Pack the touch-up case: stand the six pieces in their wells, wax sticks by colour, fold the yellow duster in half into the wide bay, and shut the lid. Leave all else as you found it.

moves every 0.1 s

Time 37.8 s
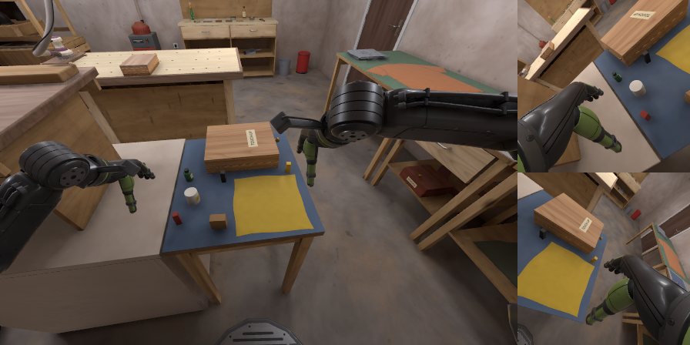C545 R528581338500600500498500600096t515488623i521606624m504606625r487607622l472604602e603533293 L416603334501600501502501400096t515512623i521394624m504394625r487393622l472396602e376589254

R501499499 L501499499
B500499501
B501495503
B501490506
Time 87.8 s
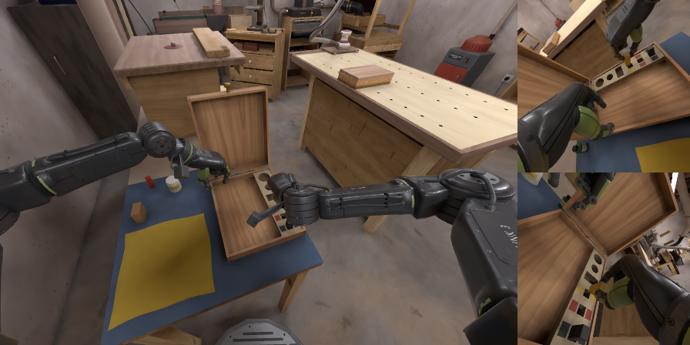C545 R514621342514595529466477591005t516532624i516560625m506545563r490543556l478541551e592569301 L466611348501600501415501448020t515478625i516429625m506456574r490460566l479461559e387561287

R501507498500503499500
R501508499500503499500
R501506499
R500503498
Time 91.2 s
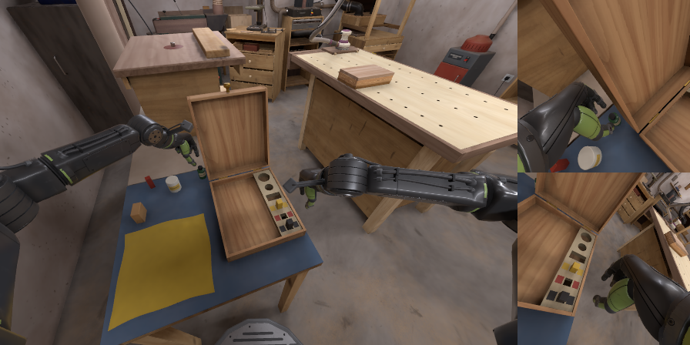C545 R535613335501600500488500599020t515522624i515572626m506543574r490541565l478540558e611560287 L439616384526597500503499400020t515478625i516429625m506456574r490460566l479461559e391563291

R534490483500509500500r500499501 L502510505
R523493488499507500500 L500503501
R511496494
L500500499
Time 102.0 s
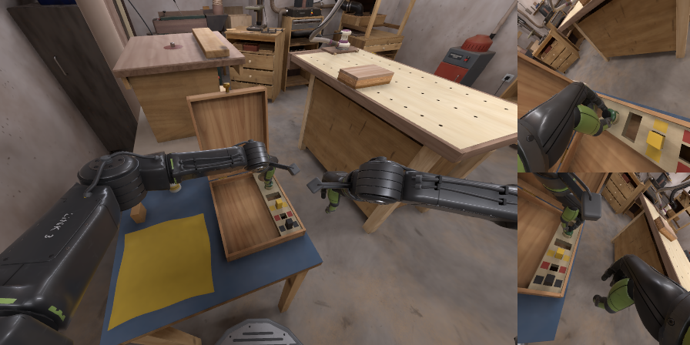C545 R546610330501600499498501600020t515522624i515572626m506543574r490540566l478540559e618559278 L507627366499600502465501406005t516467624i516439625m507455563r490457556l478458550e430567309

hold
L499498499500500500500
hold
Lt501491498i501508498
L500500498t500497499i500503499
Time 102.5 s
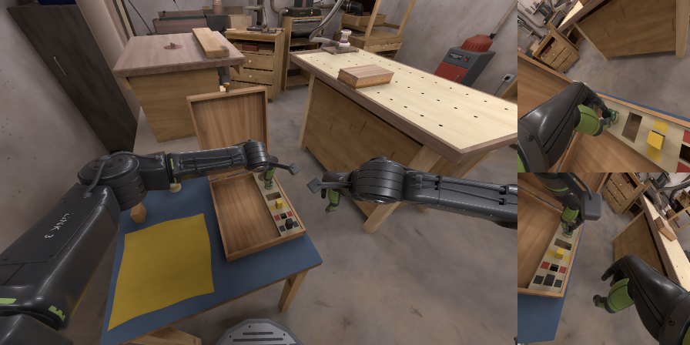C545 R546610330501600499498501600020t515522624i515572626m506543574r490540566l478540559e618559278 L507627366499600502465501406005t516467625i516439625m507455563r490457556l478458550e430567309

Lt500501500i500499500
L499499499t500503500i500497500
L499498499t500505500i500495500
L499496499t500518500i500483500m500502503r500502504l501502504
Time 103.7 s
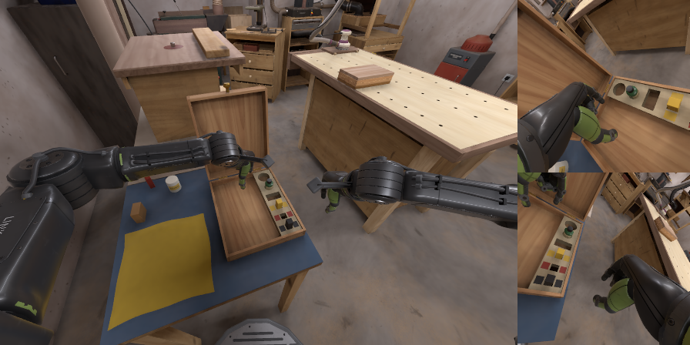C545 R546610330501600499498501600020t515522624i515572626m506543574r490540566l478540559e618559278 L485616359499600501474501404040t516491625i515416625m506457574r490459565l478460558e411561304

L447498485500493499500r500501501
L446499490500494499500r500501501e460498475
L445499494499493500500e463495474
L445499499499493500500e470495476
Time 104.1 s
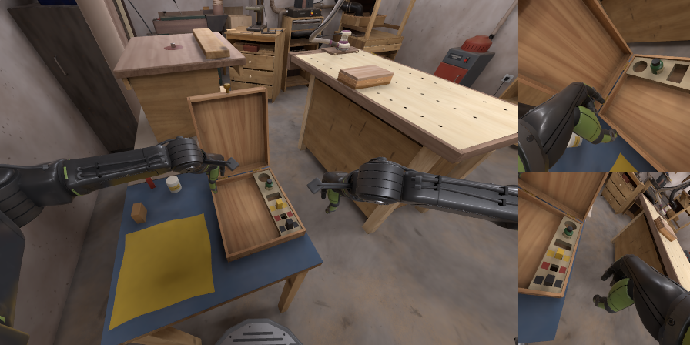C545 R546610330501600499498501600020t515522624i515572626m506543574r490540566l478540559e618559278 L462616355500600501484501401040t516491625i515416625m506457574r490460566l479461559e393561293

L445500505499493500500e473497476
L447499510499494500500e479498479
L448498515499494500500e483497482
L449500518499493500500e488496487
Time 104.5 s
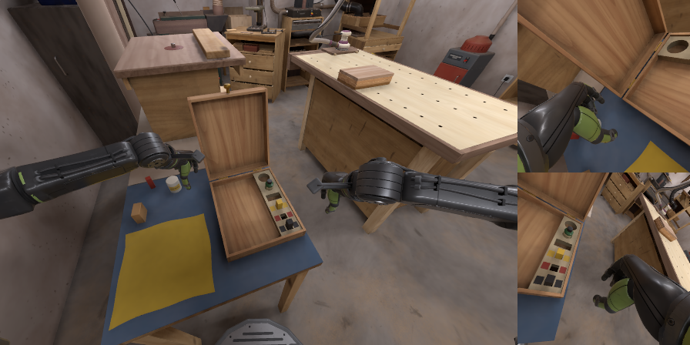C545 R546611330501600499498501600020t515522624i515572626m506543574r490540566l478540559e618559278 L439616361500600499493499400040t516491625i515416625m506457574r490460566l479460559e383559284

L450501520500493500500
L453502520500493500500
L458505518500493500500
L469511513
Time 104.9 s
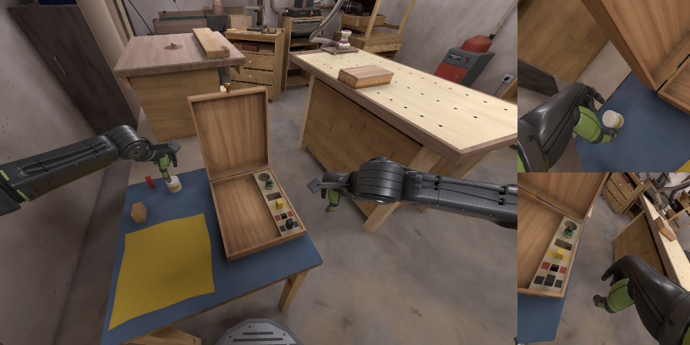C545 R546610330501600499498501600020t515522624i515572626m506543574r490540566l478540559e618559278 L420618369501600499504499400040t516491625i515416625m506457574r490460566l479460559e380559280

L481514507
L492509503
L498502500
hold
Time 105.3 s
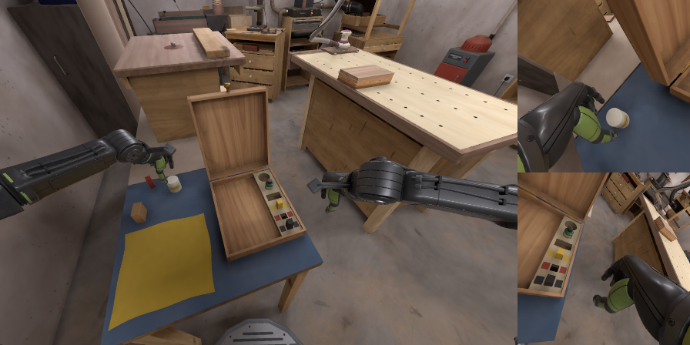C545 R546610330501600499498501600020t515522624i515572626m506543574r490540566l478540559e618559278 L416622371501600499504499400040t516491625i515416625m506457574r490460566l479460560e380561280

hold
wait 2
L501499499
L502499499
hold
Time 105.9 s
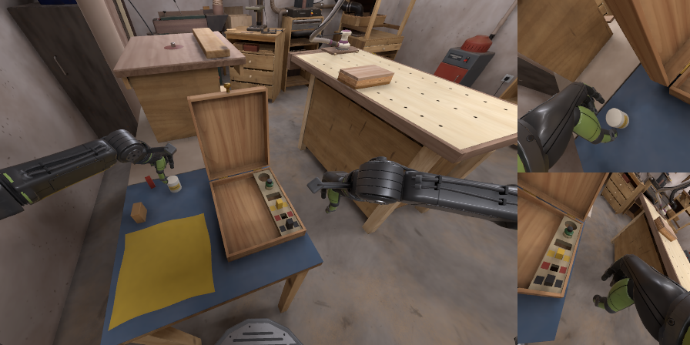C545 R546610330501600499498501600020t515522624i515572626m506543574r490540566l478540559e618559278 L417622371501600499504499400040t516491625i515416625m506457574r490460566l479460560e380561280

hold
hold
L500505499
L500512498501500501500
L500515498
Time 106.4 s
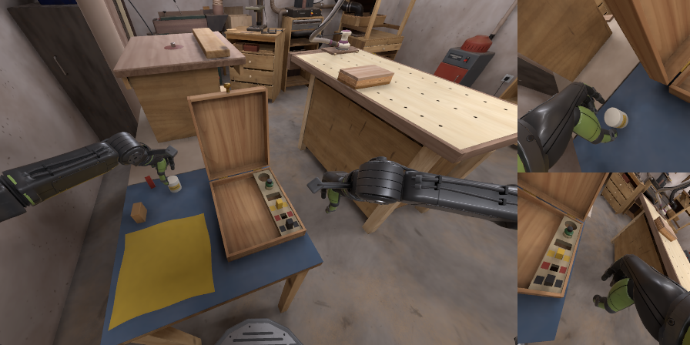C545 R546610330501600499498501600020t515522624i515572626m506543574r490540566l478540559e618559278 L417624371500600499504499400040t516491625i515416625m506457574r490460566l479460560e381562280

L501515498
L501515499
L500513499
L500507499
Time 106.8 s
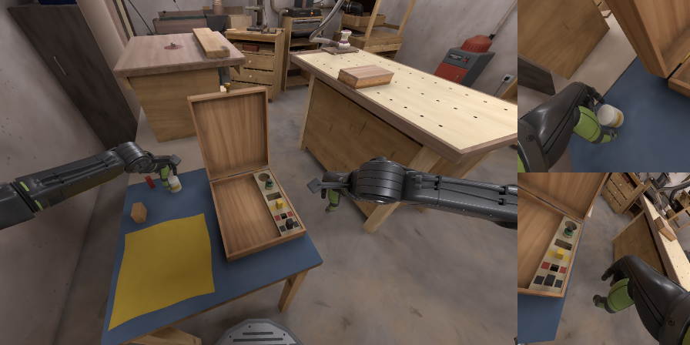C545 R546610330501600499498501600020t515522624i515572626m506543574r490540566l478540559e618559278 L417631371500600500504500400040t516491625i515416625m506457574r490460566l479460560e381565281

L500501499
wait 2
Lt499496500i499505500
hold
Li500505500
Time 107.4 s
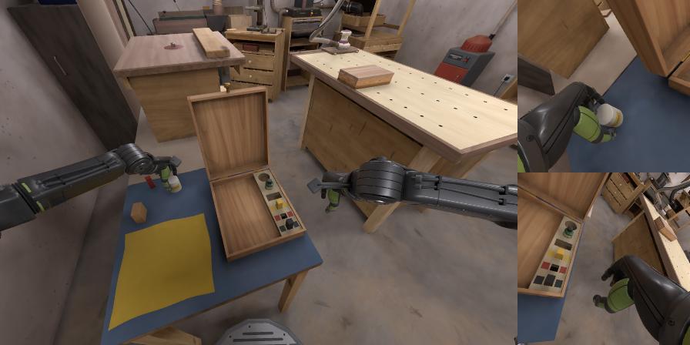C545 R546610330501600499498501600020t515522624i515572626m506543574r490540566l478540559e618559278 L417632371500600500504500400035t515489625i515419625m506457574r490460566l479460559e381565281

Lt500497500i500505500
Lt500497500i500505500
Lt500497500i500505500
Lt500496500i500505500
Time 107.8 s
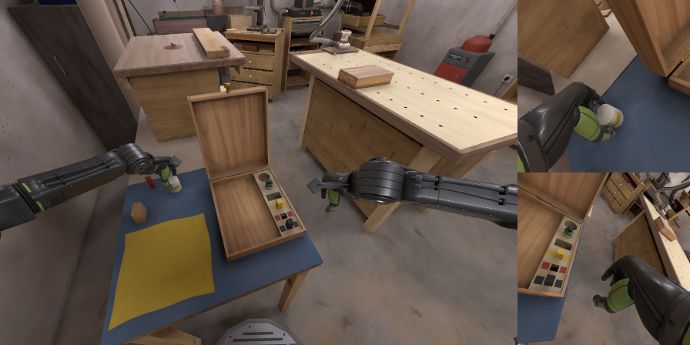C545 R546610330501600499498501600020t515522624i515572626m506543574r490540566l478540559e618559278 L417632371500600500504500400030t515485625i515425625m506457574r490460566l479460560e381565281

Lt500496500i500505500
Lt500495500i500505500
Lt500499500i500502500
Lt501495499i501506499m500500499r500500499l500500499
Lt501490498i501510498m500500497r500500497l500500497
Lt501488498i501512498
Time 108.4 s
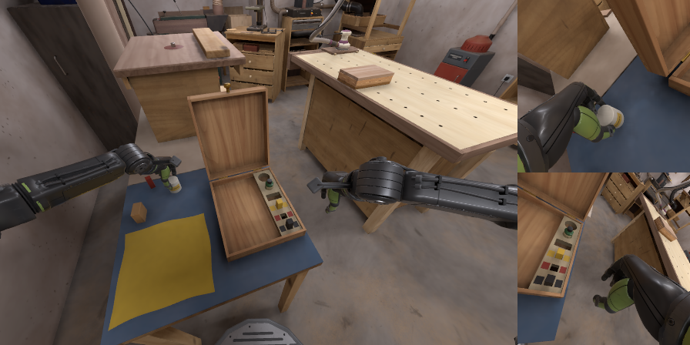C545 R546610330501600499498501600020t515522624i515572626m506543574r490540566l478540559e618559278 L417632371500600500504500400025t515482624i515428626m506457573r490460565l479460558e381565281

Lm500500497r500500497
L501493497t500487498i501513497m500500497r500500497l501499498e499494500
L502482492m500500497l501499498
L505475481501501500500m500500497r500500497l501499498
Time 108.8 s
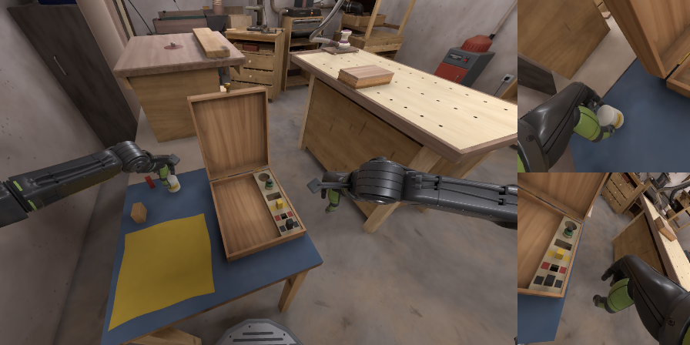C545 R546610330501600499498501600020t515522624i515572626m506543574r490540566l478540559e618559278 L417627368500600500504500400024t515482624i515429625m506457569r490460561l479460555e380563279

L510476465502505500500t501487498m500500497r500500497l500500498
L516479456503508501500
L524483454503508501500m500500497r500499498l500500498
L536487465502508501500
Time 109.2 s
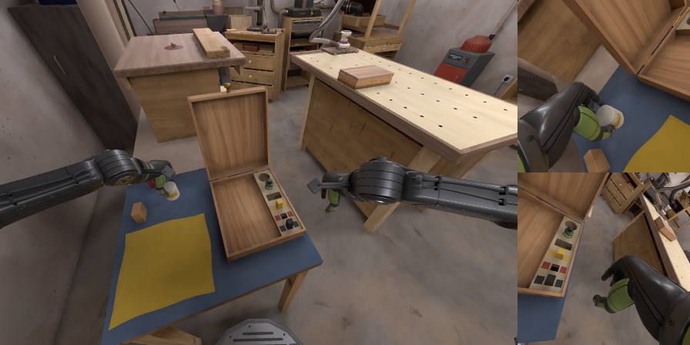C545 R546610330501600499498501600020t515522624i515572626m506543574r490540566l478540559e619559278 L426620351499600505493504400024t515482624i514429625m506457565r490460558l479459553e373560269

L547490484502508501500e508500514
L555491501502508501500m500499498r499499499l500499499e519501531
L556492511502507501500e524501537
L554493516502506500500e530502539
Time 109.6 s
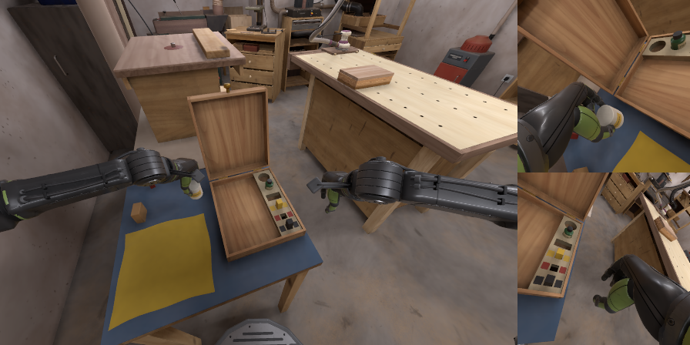C545 R546610330501600499498501600020t515522624i515572626m506543574r490540566l478540559e618559278 L448616352498600508482507402025t515482624i514429625m506456563r490459557l478459552e379560279

L553493518501506500500m500499499r500499499
L552493521502505500500
L550495522502505501500
L550495523502505501500e542501531
